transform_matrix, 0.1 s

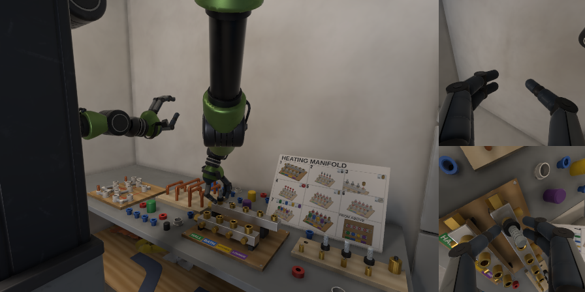R 543 114 115, 30 -10 -95, 89 -33 32, 35, tips 0 -27 145, 12 26 147, -12 26 146. L 394 222 479, 88 0 47, 47 0 -88, 44, tips 0 31 145, 12 -30 147, -12 -30 147. Base. Camera -195 -395 481, 81 56 -17, 57 -82 0
right matrix: 0.349 0.888 0.300 0.543 0.937 -0.334 -0.104 0.114 0.008 0.318 -0.948 0.115; gripper: 0.035; thumb: 0.000 -0.027 0.145; index: 0.012 0.026 0.147; middle: -0.012 0.026 0.146
left matrix: -0.001 0.466 0.885 0.394 -1.000 -0.001 0.000 0.222 0.001 -0.885 0.466 0.479; gripper: 0.044; thumb: 0.000 0.031 0.145; index: 0.012 -0.030 0.147; middle: -0.012 -0.030 0.147
base: 0.000 0.000 0.000

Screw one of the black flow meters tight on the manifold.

right matrix: -0.326 0.901 0.287 0.542 0.945 0.309 0.104 0.113 0.005 0.305 -0.952 0.115; gripper: 0.036
left matrix: 0.000 0.467 0.884 0.394 -1.000 0.000 0.000 0.223 0.000 -0.884 0.467 0.479; thumb: 0.000 0.032 0.145
